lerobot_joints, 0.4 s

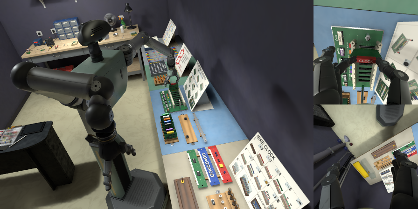R joints -7 139 1 94 -77 48 13, 428 -522 586, 0 0 -100, 0 100 0, 126, tips 0 -75 145, 23 74 147, 0 74 147, -23 74 147. L joints 77 96 -124 71 -45 15 -82, 204 752 126, 0 1 -100, 89 46 0, 44, tips 0 33 145, 23 -79 145, 0 -29 146, -23 -78 145. Torso joints 937. Base. Camera 789 -895 1188, -35 73 -59, 93 34 -13
{"right_j1.pos": -6.8, "right_j2.pos": 138.9, "right_j3.pos": 1.4, "right_j4.pos": 93.6, "right_j5.pos": -77.3, "right_j6.pos": 47.9, "right_j7.pos": 13.0, "right_grip.pos": 100, "right_thumb_x.pos": 0.0, "right_thumb_y.pos": -75.3, "right_thumb_z.pos": 145.1, "right_index_x.pos": 23.0, "right_index_y.pos": 73.6, "right_index_z.pos": 146.7, "right_middle_x.pos": 0.0, "right_middle_y.pos": 73.6, "right_middle_z.pos": 146.7, "right_ring_x.pos": -23.0, "right_ring_y.pos": 73.6, "right_ring_z.pos": 146.7, "left_j1.pos": 76.9, "left_j2.pos": 96.5, "left_j3.pos": -124.3, "left_j4.pos": 70.7, "left_j5.pos": -44.6, "left_j6.pos": 14.7, "left_j7.pos": -82.2, "left_grip.pos": 35, "left_thumb_x.pos": 0.0, "left_thumb_y.pos": 33.1, "left_thumb_z.pos": 144.7, "left_index_x.pos": 23.0, "left_index_y.pos": -79.2, "left_index_z.pos": 144.9, "left_middle_x.pos": 0.0, "left_middle_y.pos": -28.5, "left_middle_z.pos": 146.1, "left_ring_x.pos": -23.0, "left_ring_y.pos": -77.6, "left_ring_z.pos": 144.8, "t1.pos": 937.4, "forward.pos": 0.0, "left.pos": 0.0, "turn_left.pos": 0.0}

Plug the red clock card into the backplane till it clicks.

{"right_j1.pos": -6.8, "right_j2.pos": 138.9, "right_j3.pos": 1.4, "right_j4.pos": 93.6, "right_j5.pos": -77.2, "right_j6.pos": 47.9, "right_j7.pos": 13.0, "right_grip.pos": 100, "right_thumb_x.pos": 0.0, "right_thumb_y.pos": -75.3, "right_thumb_z.pos": 145.1, "right_index_x.pos": 23.0, "right_index_y.pos": 73.6, "right_index_z.pos": 146.8, "right_middle_x.pos": 0.0, "right_middle_y.pos": 73.6, "right_middle_z.pos": 146.8, "right_ring_x.pos": -23.0, "right_ring_y.pos": 73.6, "right_ring_z.pos": 146.8, "left_j1.pos": 75.4, "left_j2.pos": 94.4, "left_j3.pos": -127.1, "left_j4.pos": 69.4, "left_j5.pos": -40.3, "left_j6.pos": 16.3, "left_j7.pos": -79.9, "left_grip.pos": 23, "left_thumb_x.pos": 0.0, "left_thumb_y.pos": 16.1, "left_thumb_z.pos": 140.7, "left_index_x.pos": 23.0, "left_index_y.pos": -79.7, "left_index_z.pos": 144.6, "left_middle_x.pos": 0.0, "left_middle_y.pos": -4.5, "left_middle_z.pos": 138.1, "left_ring_x.pos": -23.0, "left_ring_y.pos": -78.1, "left_ring_z.pos": 144.7, "t1.pos": 937.4, "forward.pos": 0.0, "left.pos": -0.1, "turn_left.pos": 0.0}
